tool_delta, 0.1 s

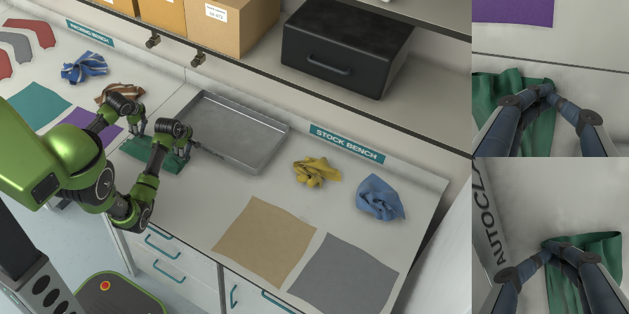R -218 1419 1184, 0 100 1, -54 0 -84, 0, tips 0 -7 146, 12 3 146, -12 3 147. L -413 1419 1307, 0 100 -1, 51 0 86, 0, tips 0 2 146, 12 -5 147, -12 -3 147. Base. Camera 1437, -1 77 64, 100 1 0

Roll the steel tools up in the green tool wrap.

R501501499500500500500t500519490i500489494m500484493 L501500499500500500501t500481489i500515493m500515493 B500500500
